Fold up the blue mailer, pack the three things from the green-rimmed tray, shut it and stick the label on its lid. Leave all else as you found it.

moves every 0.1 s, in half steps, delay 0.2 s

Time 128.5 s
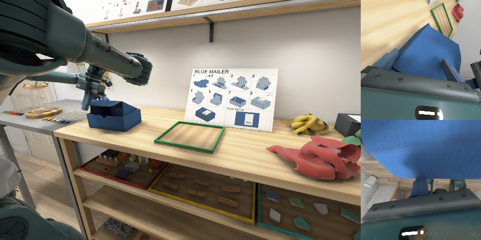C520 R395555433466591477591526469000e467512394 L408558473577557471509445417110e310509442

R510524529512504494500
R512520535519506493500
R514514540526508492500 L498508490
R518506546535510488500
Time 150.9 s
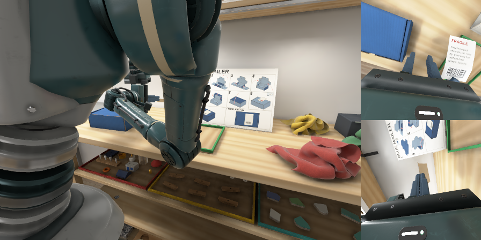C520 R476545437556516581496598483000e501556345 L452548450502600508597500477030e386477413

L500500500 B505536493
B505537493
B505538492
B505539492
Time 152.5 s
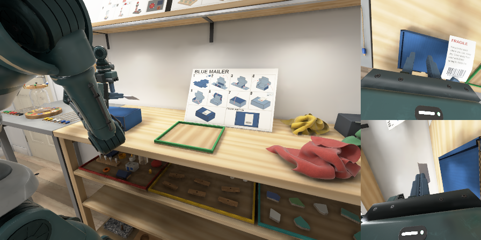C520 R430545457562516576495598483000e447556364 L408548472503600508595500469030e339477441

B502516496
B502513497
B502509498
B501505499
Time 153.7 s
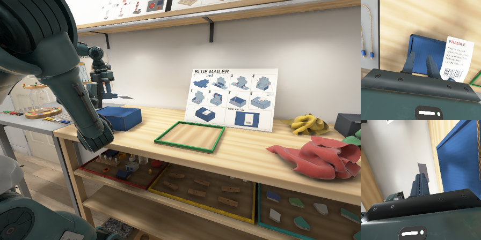C520 R421546459564516575494598483000e437556367 L403549476503600508595500468030e331477447

R487528476 L544508492
R492532479500502500500 L544506492
R496536480 L544508492
R494538484e506504487 L544508492
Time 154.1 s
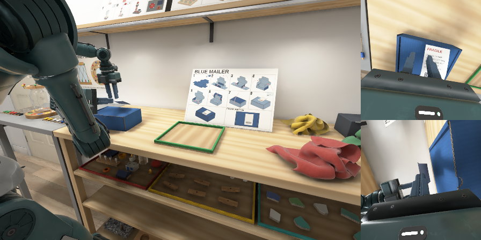C520 R418551454564516575494598484000e436558362 L413550474503600508595500468030e341479446

R495538487e512502497 L543508494
R498536490e512502499 L540510495
R498522495 L525530494
L509550495e515522496
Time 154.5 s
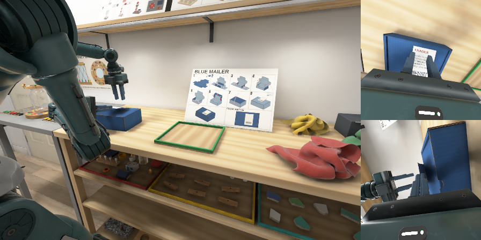C520 R417559450564516575494599484000e437559360 L422552473503600508595500468030e350482444

R498502499 L499554497e508520497
L499546497
R500500500 L499536497
L499526497
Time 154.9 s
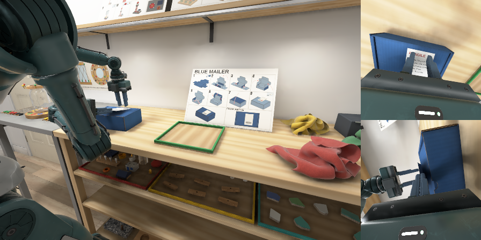C520 R417561450564516575494598484000e437559360 L424561472503600508595500468030e354486443

L499516497
hold
hold
R500500500500500500514
hold
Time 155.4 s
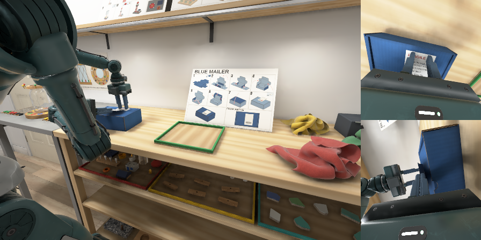C520 R417561450564516575495598483000e437559360 L424564472503600509595500468030e354488443

hold
hold
R500500496498492504500
R497494483495480506500
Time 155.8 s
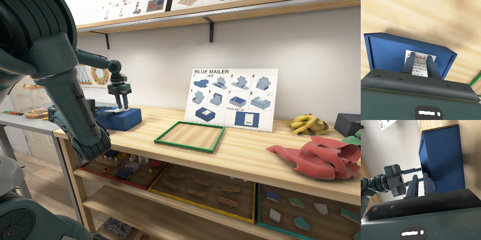C520 R417561450564516575495598484014e437559360 L424564472503600509595500468030e354488443

R494494466493470510500
R491496458490464511500 L498516499
R491508458488464512500
R489522462487468514500e557500459
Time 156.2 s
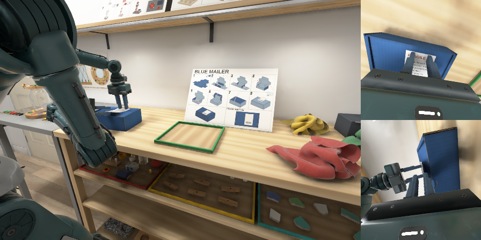C520 R416560445550522583492597479014e443560354 L424564472503600509595500468030e354488443

R492538474488478512500
R496554494487490509500e505504471
R501552512489498504500e482506478
R504534524
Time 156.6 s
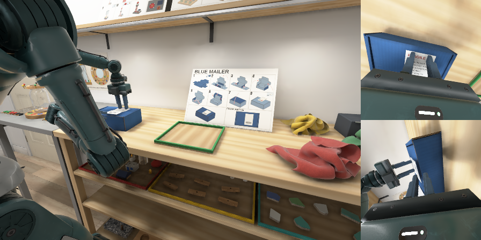C520 R414565438531534589489594468014e455561345 L424564472503600509595500468030e354488443

R507514523 L495516491
R505504513499500502500 L492516479
L488516465
R501500503 L485516457497502501500
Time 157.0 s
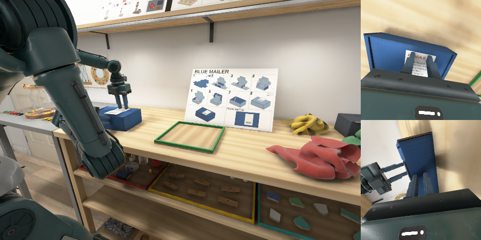C520 R415571442530537588488593465014e452562343 L424564471504600509595499468030e354488443

L484516455
L486516456
L484514455
L484514455
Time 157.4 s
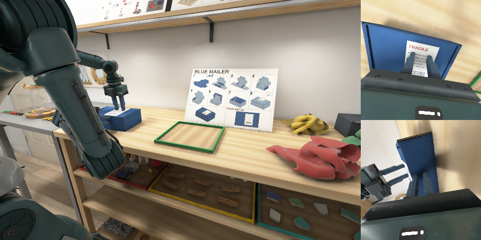C520 R414571441530538588488593464014e452562343 L421564465504599510594500467030e350486445

L486514456e490492502
L485514457
L484514455
L484512455
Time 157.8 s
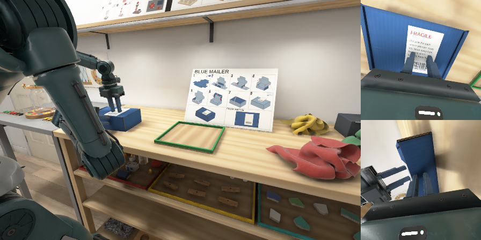C520 R414571441530538588488593465013e452562343 L419564458504599510594500467030e347485445

L487512463
hold
hold
hold
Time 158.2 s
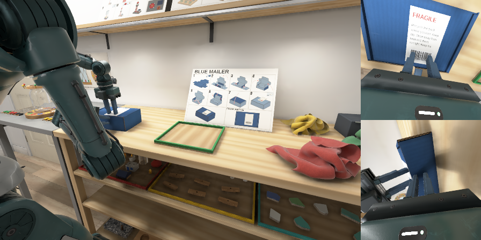C520 R414571441530537588488593465014e452561343 L416565451504599510594500467030e345483446

L497492492
R504500500498500499506 L496472494
R516494481496500500500 L489448504
R534484461492500503514 L475438510500500500509
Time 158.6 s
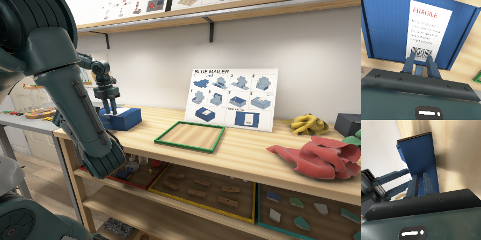C520 R415571442530537588488593465014e453561343 L416564450503600508594500467030e344483446

R562472459489500504500e556490467 L462446520e457462502
R584462469489500504515e572480474 L450462525500500500519
R599454478489500504500e578472480 L441472532
R599454483489500504516e577468482 L437476534499500502512
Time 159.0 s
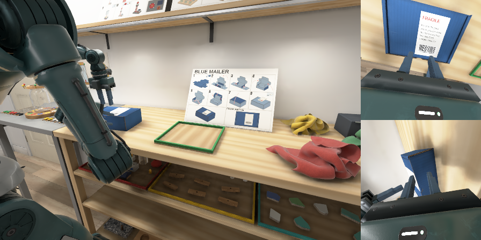C520 R424567435529543585486590459036e459561339 L410552453503600509594500467044e338476446

R598456494489500504500e575462491 L437476534
R599460507490500502515e573458500 L435478533500500500511
R600462523490500502500e569454509 L434478535
R597466533490500502513e561452516 L436478536500500500511
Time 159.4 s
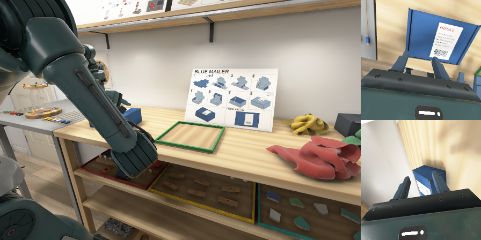C520 R448556433528551581483586452065e480551335 L395546461503600509594500467069e322472446

R596468539489500504500e558450519 L437476534499500502500
R598468540489500504514e551450518 L435476533499500502511
R597466542489500504500e545452517 L435478533
R592468539490500502500e538456518 L441480532
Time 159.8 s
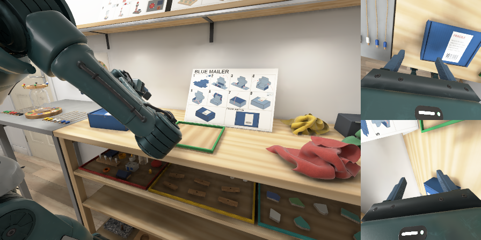C520 R469549440526558577481582445087e492541338 L382541468503600508594500467089e310471443

R558480523495500502500e523472511 L464486520
R521494508 L488496507
hold
L500500500
